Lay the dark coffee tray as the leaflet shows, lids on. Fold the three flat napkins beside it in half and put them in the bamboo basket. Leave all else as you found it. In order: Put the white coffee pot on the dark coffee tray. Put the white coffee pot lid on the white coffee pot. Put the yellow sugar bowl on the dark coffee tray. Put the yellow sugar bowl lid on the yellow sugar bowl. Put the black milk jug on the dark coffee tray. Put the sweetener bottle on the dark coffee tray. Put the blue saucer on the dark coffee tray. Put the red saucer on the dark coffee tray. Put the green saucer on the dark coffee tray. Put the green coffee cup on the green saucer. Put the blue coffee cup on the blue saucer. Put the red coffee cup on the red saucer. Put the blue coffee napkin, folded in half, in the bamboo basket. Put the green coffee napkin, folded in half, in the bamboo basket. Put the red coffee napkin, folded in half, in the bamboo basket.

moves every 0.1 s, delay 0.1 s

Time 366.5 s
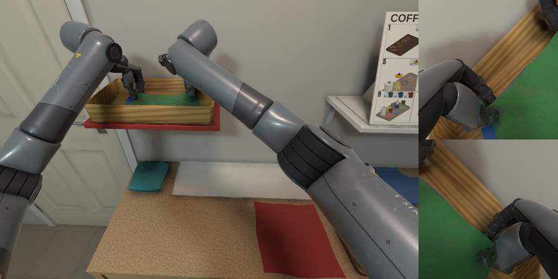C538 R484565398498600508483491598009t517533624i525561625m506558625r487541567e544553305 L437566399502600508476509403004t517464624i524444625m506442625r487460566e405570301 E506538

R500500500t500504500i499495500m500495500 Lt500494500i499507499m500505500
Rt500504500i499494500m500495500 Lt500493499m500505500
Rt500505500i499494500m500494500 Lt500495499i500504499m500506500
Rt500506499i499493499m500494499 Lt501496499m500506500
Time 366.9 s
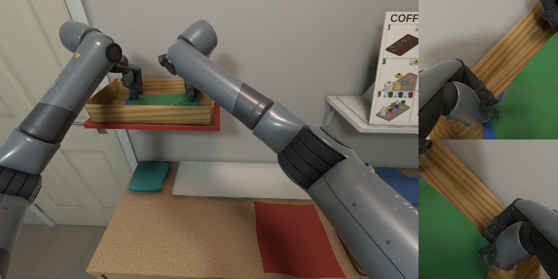C538 R484565398498600508483491598002t517536624i524556625m506553625r487541567e544553305 L437566398502600509476509403000t516463625i524447626m506446625r487460566e405570301 E506538

Rt500507499i499492498 Lt501488497i499507498m500504498
Rt500510497m500495497r500500499 Lt503475491i499513495m500508494r500500498
Rt502522492i499488495m500489494r500500497 Lt505464484i499518492m500513490r500500497
Rt504533485i499482492m500484490 Lt505462482i498520491m500516490
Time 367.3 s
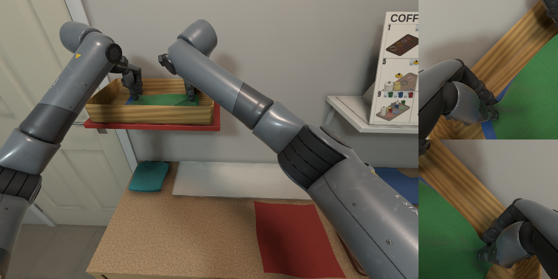C538 R484564398498600508483491598000t517536625i524553626m506551626r487541567e544553305 L437566398502600508476508403000t516462625i524448626m506448626r487460566e405570301 E506538

Rt504535484i498481492m500482490r500500497 Lr500500497
Rr500500497 Lr500500497
Rm500483490r500500497
Rr500500497 Lr500500497
